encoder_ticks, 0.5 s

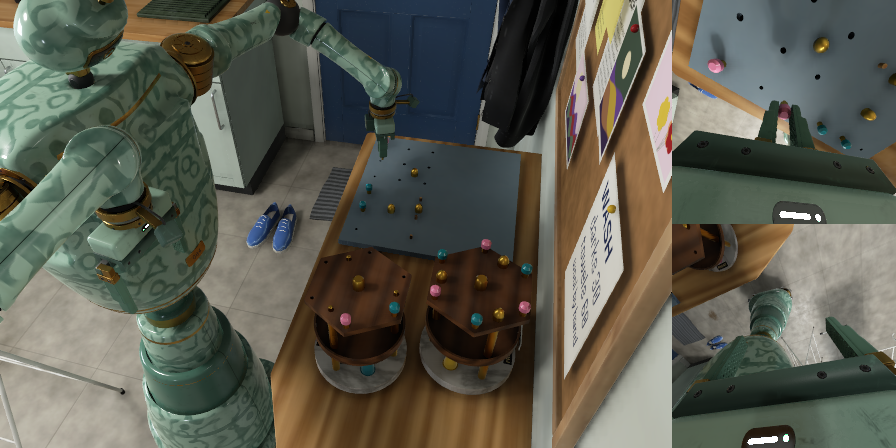R joints 118 54 -81 134 -102 124 -139, 273 -200 419, 0 0 -100, 0 -100 0, 110. L joints 74 85 -103 85 109 -69 48, 332 582 89, 0 1 -100, 49 -87 -1, 16. Torso joints 469. Base. Camera 744 -541 1016, -32 63 -71, 91 41 -5
3390,2663,1123,3574,892,3460,463,110,2891,3016,875,3016,3293,1267,2596,16,469,0,0,2048

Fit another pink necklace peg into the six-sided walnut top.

3392,2663,1124,3573,893,3461,462,110,3058,2955,839,3168,3303,1097,2894,0,468,0,0,2048
